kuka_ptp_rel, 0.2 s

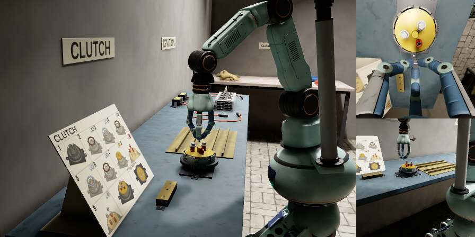R joints -35 9 111 -7 52 -111, 338 237 138, 0 0 -100, -87 50 0, 9, tips 0 -13 146, 12 6 146, -10 5 147. Torso joints 249. Base. Camera 260 1390 476, 13 -96 -24, -99 -14 3

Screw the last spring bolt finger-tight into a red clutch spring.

PTP_REL {A1 1.16, A2 -1.36, A3 2.41, A4 0.15, A5 -1.29, A6 -9.55}
GRIP(0.0)
